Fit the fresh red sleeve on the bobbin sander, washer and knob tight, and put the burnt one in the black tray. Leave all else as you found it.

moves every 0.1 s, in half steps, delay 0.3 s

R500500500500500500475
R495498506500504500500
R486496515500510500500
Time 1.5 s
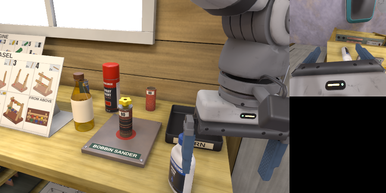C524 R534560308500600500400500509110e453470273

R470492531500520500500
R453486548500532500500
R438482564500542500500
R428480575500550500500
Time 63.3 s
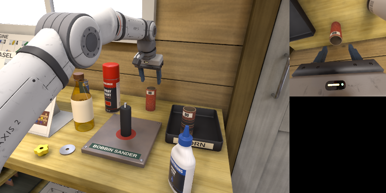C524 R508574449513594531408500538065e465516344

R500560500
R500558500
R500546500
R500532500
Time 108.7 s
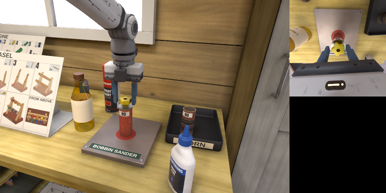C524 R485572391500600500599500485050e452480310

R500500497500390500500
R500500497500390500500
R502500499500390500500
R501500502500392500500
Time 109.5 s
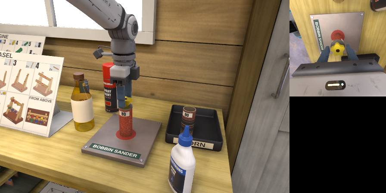C524 R485572391500600500516500599050e452480310

R502500499500392500500
R500500500500390500500
R499500498498390501500
R499498498498390501500
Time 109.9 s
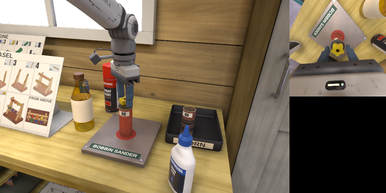C524 R485571391500600500439500580050e452480310

R500500500500392500500
R500500500500392500500
R500500500500390500500
R502500499500390500500
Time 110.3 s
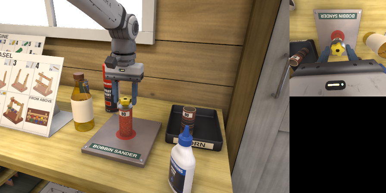C524 R485571391500600500401500511050e452480310

R502500499500392500500
R500498500500392500500
R500500500500390500500
R500500500500390500500
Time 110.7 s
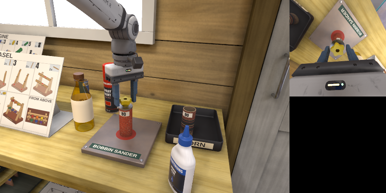C524 R485572391500600500423500436050e452480310

R502500499500390500500
R502498499500392500500
R500500500500392500500
R500500500500398500500
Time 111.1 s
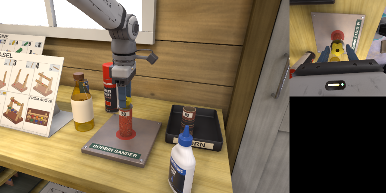C524 R486572391500600500494500400050e452480310

R500500500500434500500
hold
hold
hold
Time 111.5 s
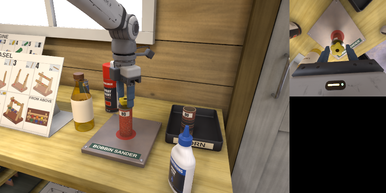C524 R486572391500600500563500423050e452480310

R500500500500500500460
R500500500500500500460
R500500500500500500460
R500498500500500500461
hold
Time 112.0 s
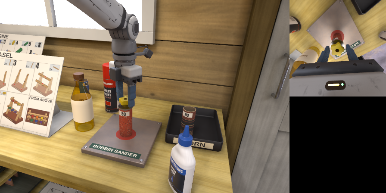C524 R486572391500600500567500425047e452480310

hold
R499498498500524500500
R499498498500568500500
R499500498500598500500
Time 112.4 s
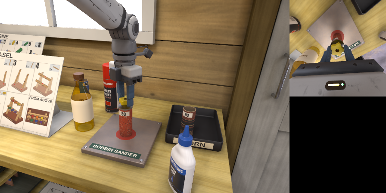C524 R486572391500600500567500425037e452480310

R499500498500608500500
R499500498500608500500
R497500500500610500500
R497500500500610500500
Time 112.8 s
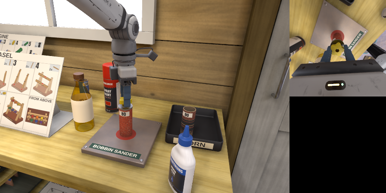C524 R486572390500600500521500402037e452480310

R497500500500610500500
R497500500500608500500
R498500501500608500500
R498500501500610500500
